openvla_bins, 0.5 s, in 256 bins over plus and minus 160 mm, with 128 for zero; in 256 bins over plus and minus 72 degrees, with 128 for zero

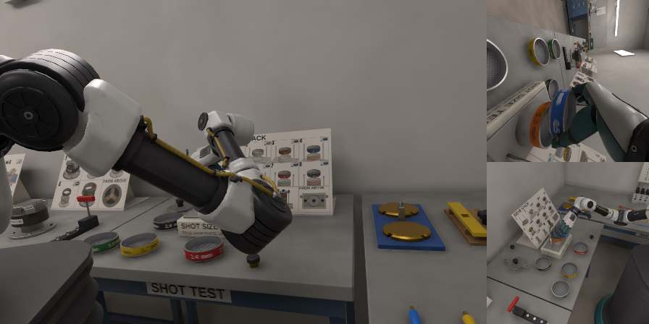R -107 57 938, 7 63 78, -100 3 7, 96, tips 15 -7 124, 21 107 123, 4 105 125, -13 101 122, -27 99 105. Base. Camera 367, -11 -98 -17

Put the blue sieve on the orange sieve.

143 134 157 127 110 125 222 127 127 129 128 127 128 128 127 128 128 128 128 128 128 128 128 128 128
